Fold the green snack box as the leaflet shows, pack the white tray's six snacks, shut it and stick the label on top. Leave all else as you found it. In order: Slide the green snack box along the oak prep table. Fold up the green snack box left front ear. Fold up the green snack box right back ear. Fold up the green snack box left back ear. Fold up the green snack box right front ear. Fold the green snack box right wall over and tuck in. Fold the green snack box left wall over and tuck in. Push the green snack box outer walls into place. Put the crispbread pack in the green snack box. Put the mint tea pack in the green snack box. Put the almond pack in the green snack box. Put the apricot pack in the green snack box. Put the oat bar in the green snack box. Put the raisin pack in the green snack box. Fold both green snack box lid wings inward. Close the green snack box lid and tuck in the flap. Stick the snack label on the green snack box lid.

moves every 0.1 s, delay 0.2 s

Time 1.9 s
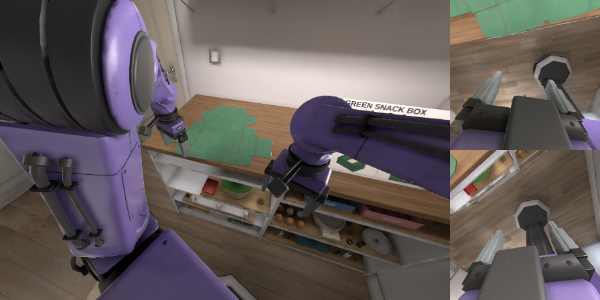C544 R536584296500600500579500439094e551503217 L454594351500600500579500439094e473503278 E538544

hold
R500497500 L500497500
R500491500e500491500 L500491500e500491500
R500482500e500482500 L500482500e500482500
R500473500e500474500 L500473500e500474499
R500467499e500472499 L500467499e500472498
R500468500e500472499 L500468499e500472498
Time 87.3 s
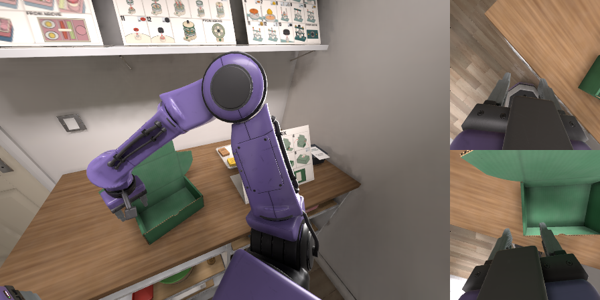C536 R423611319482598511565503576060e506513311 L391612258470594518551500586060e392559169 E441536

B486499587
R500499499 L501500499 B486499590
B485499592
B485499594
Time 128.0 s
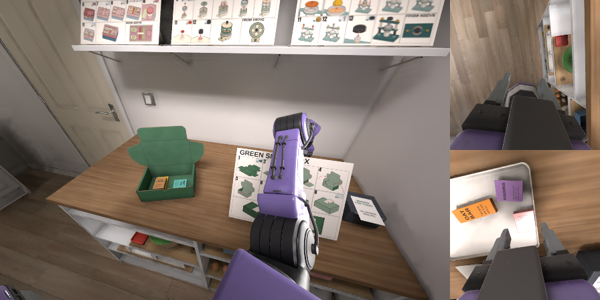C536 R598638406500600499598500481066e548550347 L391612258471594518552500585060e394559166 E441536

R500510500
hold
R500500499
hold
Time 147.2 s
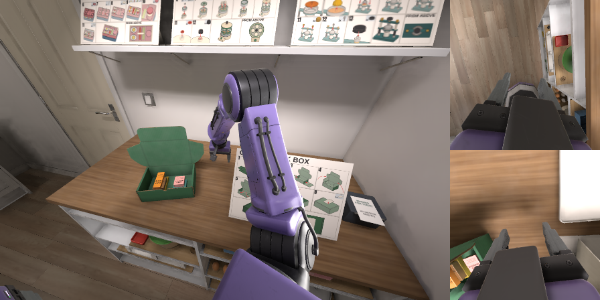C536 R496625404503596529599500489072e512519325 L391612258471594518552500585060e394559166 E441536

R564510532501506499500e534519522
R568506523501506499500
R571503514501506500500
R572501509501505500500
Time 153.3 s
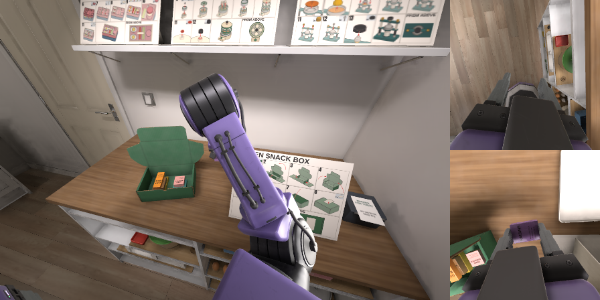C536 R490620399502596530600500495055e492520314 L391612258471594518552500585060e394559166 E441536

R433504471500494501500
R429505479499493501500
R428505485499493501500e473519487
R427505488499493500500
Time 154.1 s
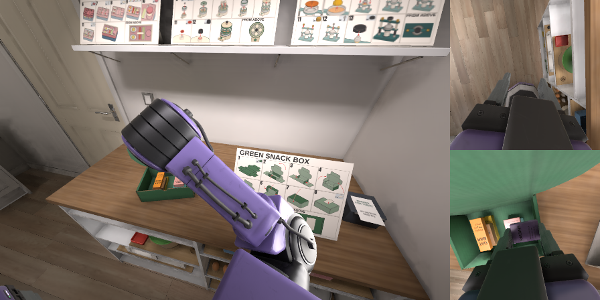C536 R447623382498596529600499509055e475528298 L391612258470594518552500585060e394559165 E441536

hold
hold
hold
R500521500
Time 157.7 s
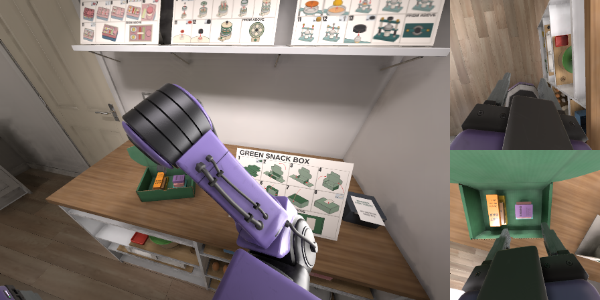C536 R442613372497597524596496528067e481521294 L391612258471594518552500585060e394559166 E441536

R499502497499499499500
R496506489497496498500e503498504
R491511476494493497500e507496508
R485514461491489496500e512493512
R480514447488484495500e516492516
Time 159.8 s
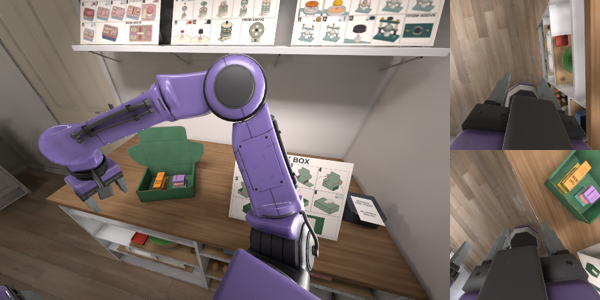C536 R414592317482598510551500586067e504514312 L391612258471594518552500585060e394559165 E441536

Re501504509
Re502513524
Re503522538
R500500500e503530545
Re501535546
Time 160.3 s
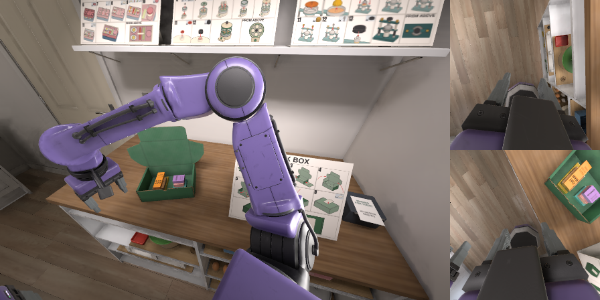C536 R414592317482598510551500586067e504515315 L391612258471594518552500585060e394559166 E441536

Re499539543
Re497541539
Re495543535
Re493544531
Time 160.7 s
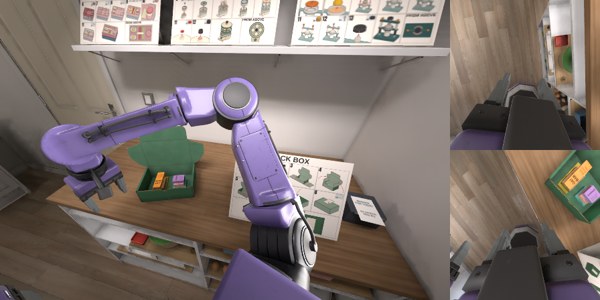C536 R414592316483598510551500586067e504525329 L391612258471594518552500585060e394559165 E441536

Re491545527
Re490546523
Re490544518
R500500501
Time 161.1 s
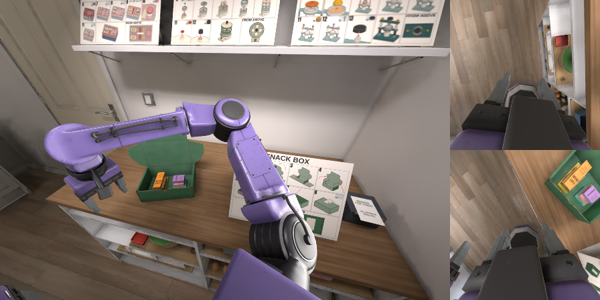C536 R414592316483598510551500586067e502539340 L391612258470594518552500585060e394559165 E441536

hold
hold
hold
hold
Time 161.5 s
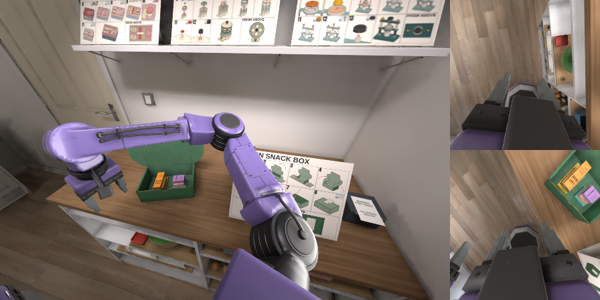C536 R414592317482598510551500586067e500550344 L391612258471594518552500585060e394559165 E441536

E508501
E530505
E563511
E597517
E622521
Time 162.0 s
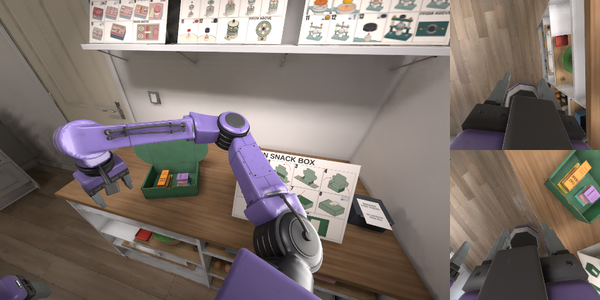C537 R423592325484598512559500581067e511550344 L395612269472594521560500580060e389558176 E447537

E631522
E623520
E597516
E561510
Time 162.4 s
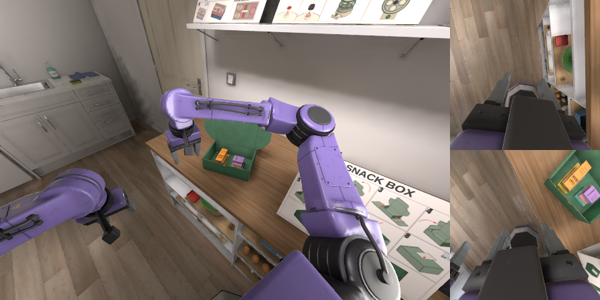C541 R473590349490598518588500547067e560548329 L423610311484594531589500546060e378556230 E472541

hold
hold
hold
hold
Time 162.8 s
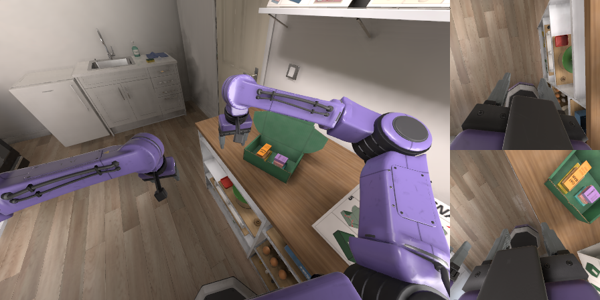C544 R506589353495598520598500522067e585547309 L448609329493594534598500521060e383556263 E488544

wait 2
B500500501
B504500507
B512500518
B521501532
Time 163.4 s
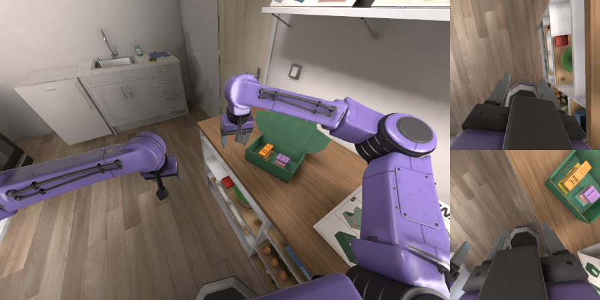C544 R507589353496598520598500521067e586547309 L449609329493594534598500521060e383555264 E488544

R497502503 L497502503 B529501545
R496502503 B536502555
R496501502 L497501501 B542502563
B546503572
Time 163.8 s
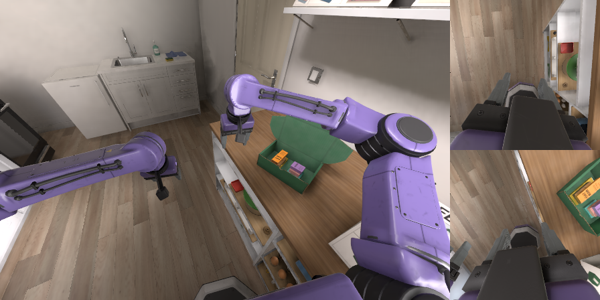C544 R507589353495598520598500521067e585547309 L449609329493594534598500521060e383556264 E488544

B549503577
B551504580
B552504579
R499500500501499500500 B550504577
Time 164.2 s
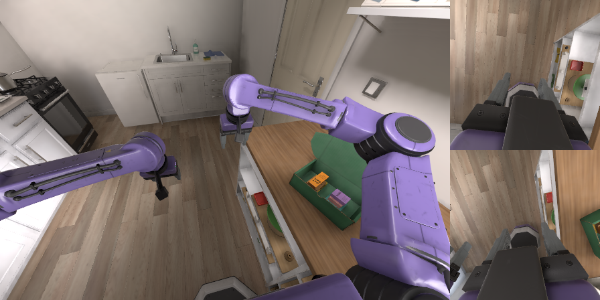C544 R506589353495598520598500521067e588547304 L448609329493594534598500521060e384556264 E488544

L499500499 B547503571
R500499498 B542503565
R501498497500500500500 B536502556
L501499498 B529502545
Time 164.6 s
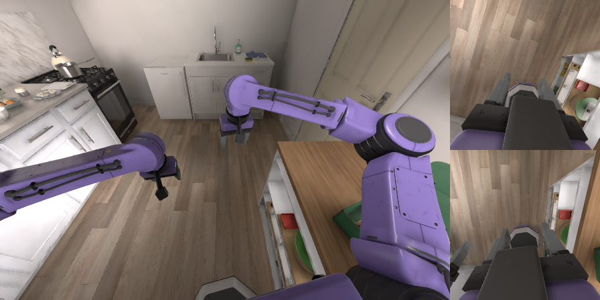C544 R506589353495598520598500522067e588547304 L448609329493594534598500520060e384555263 E488544

B521501531
R502499498 B513501519
R503499498
R504499498 L503498499
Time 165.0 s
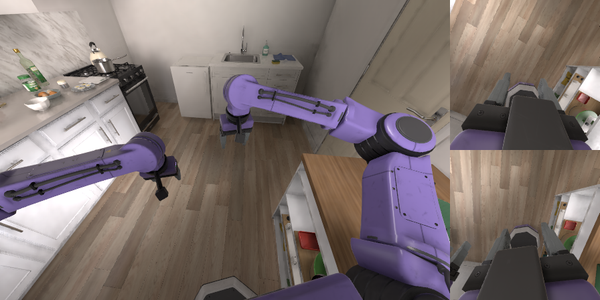C544 R507589352496598520598500522067e586547307 L449609329493594534598500520060e384555263 E488544

hold
hold
hold
B500500500
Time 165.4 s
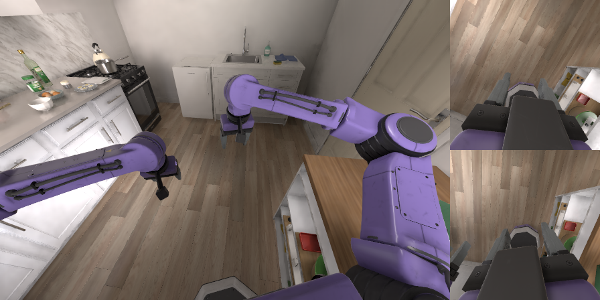C544 R507589353495598520598500522067e585547309 L449609329493594534598500521060e383555264 E488544

B500500497
B500500492
B501500484
B501500476
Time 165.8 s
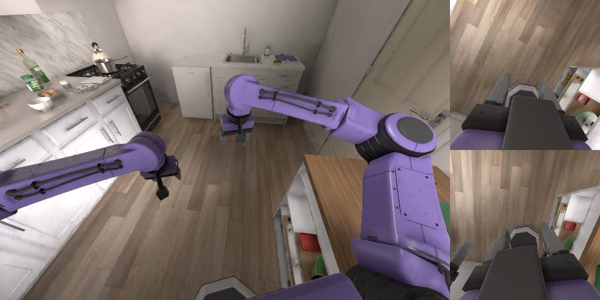C544 R507589353496598520598500522067e586547309 L449609329493594534598500521060e383555264 E488544

R501500501 L501500501 B501500469
B501500463
B502500457
B503500450
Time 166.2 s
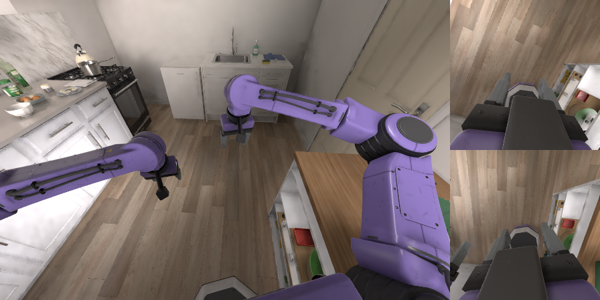C544 R507589353496598520598500522067e586547309 L449609329493594534598500521060e383555264 E488544

R501500500 L501500500 B503500444
B503500438
B503500433
B503500429
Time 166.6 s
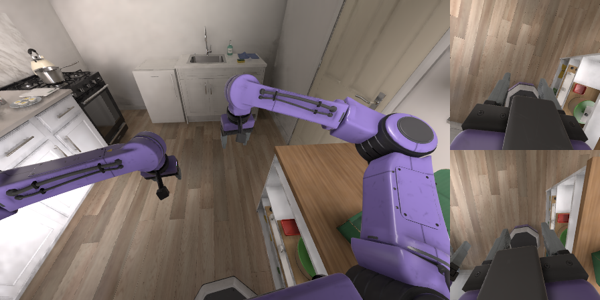C544 R507589353496598520598500522067e584547310 L449609329493594534598500521060e382555261 E488544

R501500499 B503500424
R501500499 B503500421
L501500500 B504500417
B504500415
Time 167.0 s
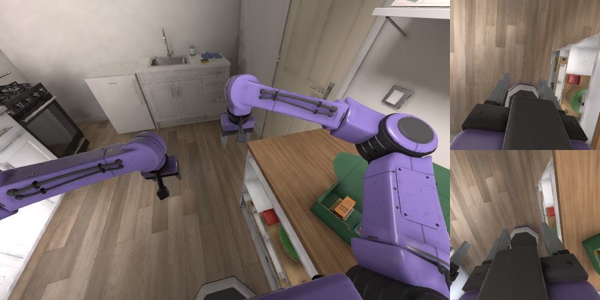C544 R507589353495598520598500522067e583547311 L449609329493594534598500521060e382555260 E488544

B504500412
B504500411
B504500410
B504500409
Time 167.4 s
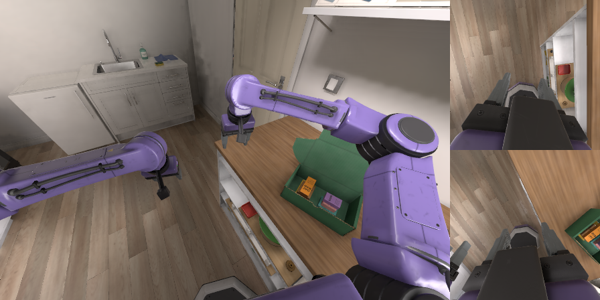C544 R508589353495598520598500522067e586547308 L449609329493594534598500521060e383555264 E488544

B504500410
B504500411
B504500412
B504500414
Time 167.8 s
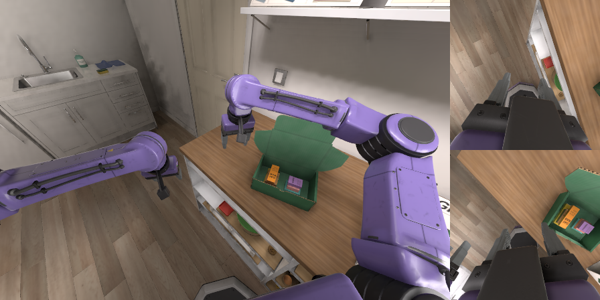C544 R507589353495598520598500522067e586547308 L449609329493594534598500521060e383555264 E488544

B504500417
B504500421
B503500424
B503500429
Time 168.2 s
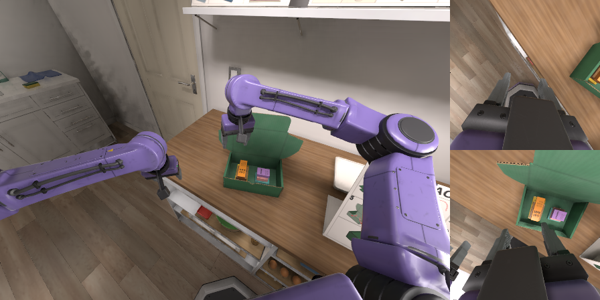C544 R507589353495598520598500522067e583547311 L449609329493594534598500521060e382555260 E488544

B503500434
B503500440
L499500500 B503500445
B503500451
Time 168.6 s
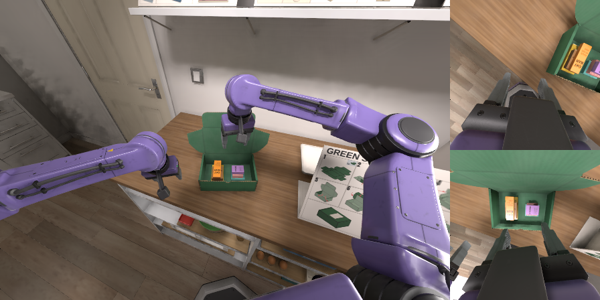C544 R507589353495598520598500522067e584547310 L449609329493594534598500521060e382555261 E488544

R499499500 B502500457
L499500499 B502500464
B501500472
R499500499 B501500479
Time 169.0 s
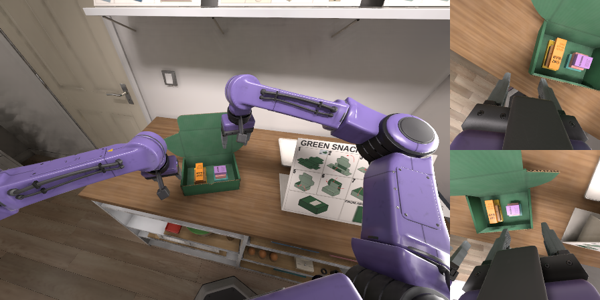C544 R507589353495598520598500522067e586547308 L449609329493594534598500521060e383555264 E488544

B501500486
R498500499 L498499499 B501500493
hold
L499500500
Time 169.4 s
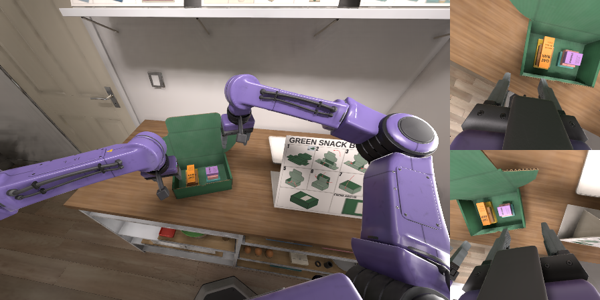C544 R507589353495598520598500522067e586547309 L449609329493594534598500521060e383555264 E488544

hold
hold
hold
R500499506500492500473 L497493506499508501480
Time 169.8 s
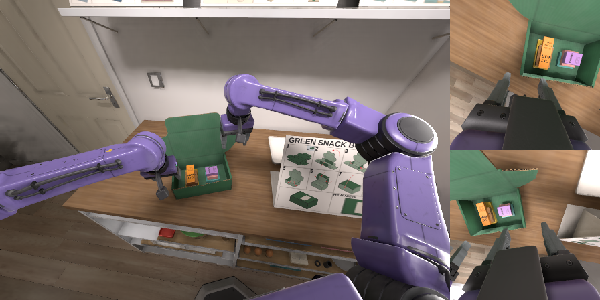C544 R507589353495598520598500522067e586547309 L449609329493594534598500521060e383555264 E488544

R500497511500484500500 L494487512498516501500
R500496515500478500500 L492481516498522501500
R500496516500476499500 L492480518497524501500
R500496517500475499500e496512506 L492479518498525502500e499505501
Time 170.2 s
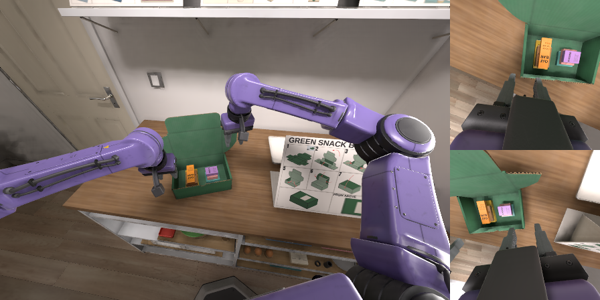C544 R507588355493598519594500535040e586548309 L447606332497594533600501507040e383556263 E488544

R500495517499475499500e495512506 L491479518498525502500e501506503
R501496517499475500500e493512507 L491479518498525502500
R501496516500475500500e493510506 L491480518497525501500
R500497516500475500500e493509505 L491479518497525502500
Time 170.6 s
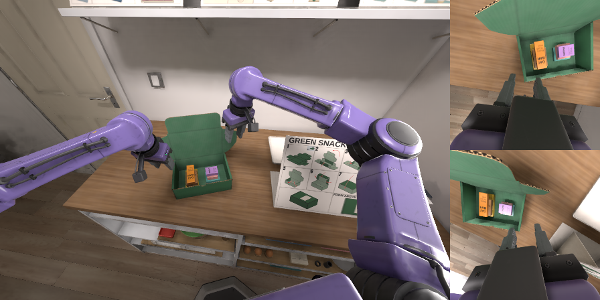C544 R507587361489598516580500560040e584552311 L445599338504595530598503479040e382557264 E488544

R501497516500475499500e492509505 L492480518497525502500
R501498516500475499500 L492480518498525502500
R502498517500475499500 L491482519498525501500
R501499517500475500500 L489485519498525501500
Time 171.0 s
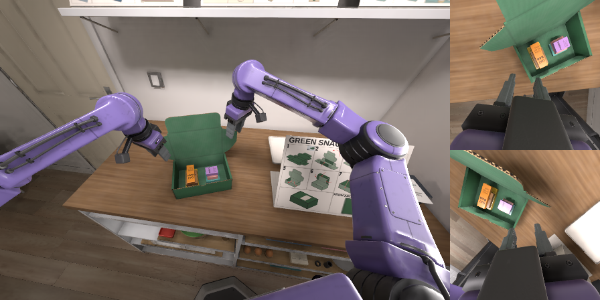C544 R507586365485598512563500578040e582554313 L442593343509596526589504456040e384557266 E488544

R501499517500476500500 L488487520498525502500
R500500516500475500500 L487489520498525502500
R501499516500475499500e482507506 L487492521498524502500e517504517
R501500516500475499500e479508507 L486494522498524502500
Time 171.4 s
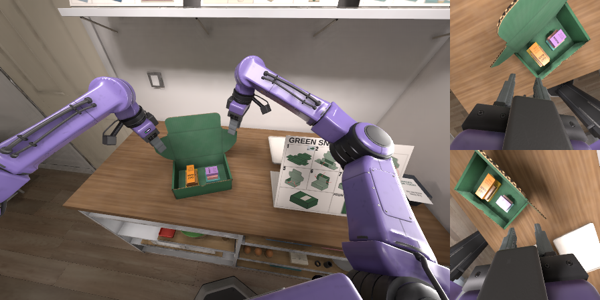C544 R508585372483598507535500593040e577556315 L438588350514597519571503429040e389557270 E488544

R501500516500475499500 L486497522498524502500
R501501517500476500500 L484498523498525502500
R502501516500476500500 L484499523498525502500
R502501516500476500500 L484498523498525502500
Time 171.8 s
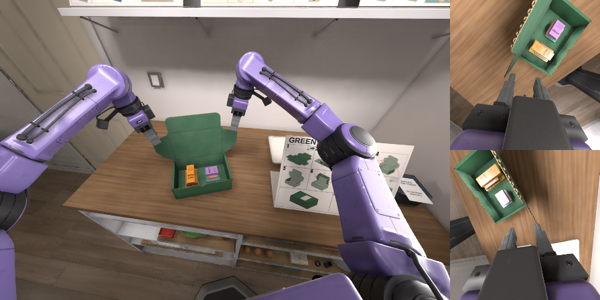C544 R508585376482598502511500599040e572558316 L434586356517598513552502414040e393558275 E488544

R502500515500476499500 L485499522498523502500
R501500511500483499500 L489499516498517502500
hold
hold
